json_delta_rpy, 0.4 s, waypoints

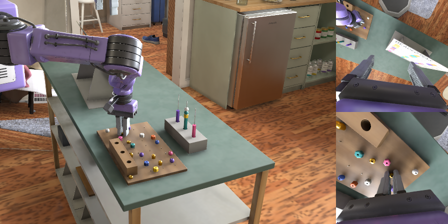R 460 -214 24, 0 0 -100, -58 82 0, 12. L 562 43 402, 0 0 -100, 0 100 0, 94. Base. Camera -214 -1242 721, 58 68 -45, 77 -64 4

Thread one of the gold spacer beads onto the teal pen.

{"right": {"position": {"x": 0.1, "y": -0.1, "z": 3.2}, "rotation": {"roll": -0.2, "pitch": -0.1, "yaw": 0.0}, "grip": 0.09}, "left": {"position": {"x": -0.1, "y": 0.1, "z": -0.2}, "rotation": {"roll": 0.0, "pitch": 0.1, "yaw": 0.0}}, "base": {"forward": 0.1, "left": 0.1, "turn_left": 0.0}}
